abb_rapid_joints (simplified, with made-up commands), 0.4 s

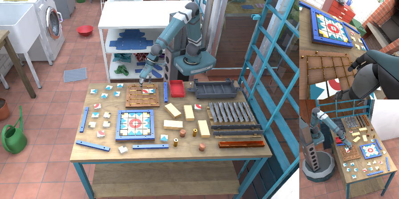R joints 71 9 115 19 0, 242 -484 95, 0 0 -100, 32 -95 0, 38, tips 15 10 125, 15 84 126, 6 43 74. Torso joints 477. Base. Camera 1301 -932 1067, -65 29 -70, 41 91 0
MoveAbsJ [71.1,8.7,115.1,19.3,0.1], v10, fine, tool0;
g_MoveTo 38.2;
Set_thumb [15.0,10.3,124.6];
Set_index [15.3,83.8,125.7];
Set_middle [6.5,43.2,73.7];
Set_torso [477.0];
Set_base [0.0,0.0,0.0];

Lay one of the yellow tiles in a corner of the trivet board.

MoveAbsJ [71.1,9.0,115.4,18.8,0.0], v60, fine, tool0;
g_MoveTo 38.3;
Set_thumb [15.1,9.9,124.6];
Set_index [14.9,83.8,125.6];
Set_middle [6.5,43.3,73.2];
Set_torso [497.4];
